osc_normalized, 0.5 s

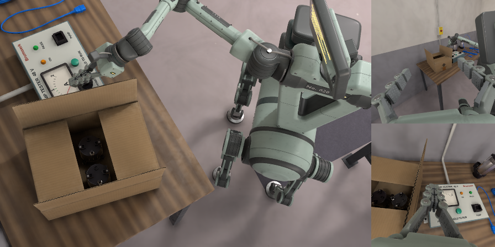R 327 -746 262, 39 -66 -64, -87 -50 0, 0. L 384 112 442, 18 -98 -7, -98 -19 9, 116. Camera 873 -419 1481, -39 1 -92, -25 96 12

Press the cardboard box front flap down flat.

[0.391, 0.246, -0.043, -0.030, -0.021, 0.121, 1.00, 0.000, 0.000, 0.000, 0.000, 0.000, 0.000, -1.00]
